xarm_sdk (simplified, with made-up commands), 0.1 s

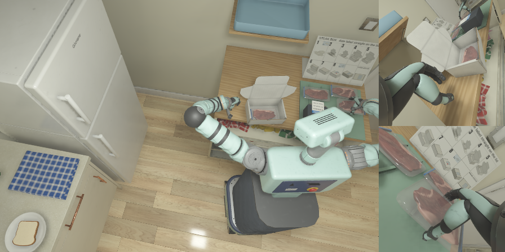R 460 -513 932, 2 -1 -100, 97 -23 2, 81, tips 14 -8 103, 18 94 101, 3 93 105. L 431 228 1016, 11 -13 -99, -63 76 -17, 35, tips 13 -15 104, 18 -63 105, 3 -63 105. Base. Camera -291 491 2250, 44 0 -90, -2 -100 -1
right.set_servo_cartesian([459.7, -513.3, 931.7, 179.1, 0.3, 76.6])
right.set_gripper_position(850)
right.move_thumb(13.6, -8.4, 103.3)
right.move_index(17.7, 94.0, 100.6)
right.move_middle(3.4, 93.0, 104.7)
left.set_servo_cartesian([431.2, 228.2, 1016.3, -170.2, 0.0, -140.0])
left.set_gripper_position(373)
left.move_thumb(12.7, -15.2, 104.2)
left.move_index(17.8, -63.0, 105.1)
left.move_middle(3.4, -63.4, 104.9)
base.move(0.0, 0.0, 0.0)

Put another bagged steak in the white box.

right.set_servo_cartesian([459.9, -513.2, 969.0, 179.1, 0.2, 76.6])
right.set_gripper_position(782)
right.move_thumb(11.4, 9.4, 104.9)
right.move_index(17.2, 81.7, 104.1)
right.move_middle(3.5, 75.9, 106.0)
left.set_servo_cartesian([431.0, 228.5, 1016.3, -170.1, 0.0, -140.0])
left.move_thumb(12.7, -14.8, 104.4)
left.move_middle(3.5, -62.6, 104.8)
base.move(0.0, -0.1, 0.0)
